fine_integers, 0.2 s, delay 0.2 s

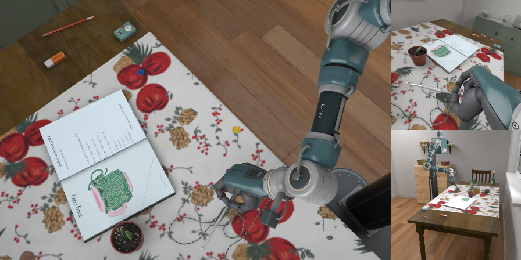R 395 -251 855, 40 9 -91, 24 -97 1, 0, tips 18 37 106, 20 52 109, 6 45 63, -10 43 56, -22 42 51. Camera 521 -145 1669, -19 -33 -92, -81 58 -4
39505,-25051,85494,-30090,-3654,-6387,0,1810,3717,10646,2030,5175,10882,624,4481,6276,-1008,4335,5574,-2189,4164,5117

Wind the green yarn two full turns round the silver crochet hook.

39493,-25047,85481,-30090,-3657,-6389,0,1880,4444,10280,2069,4417,10398,625,4488,6275,-1021,4364,5549,-2152,4162,5121
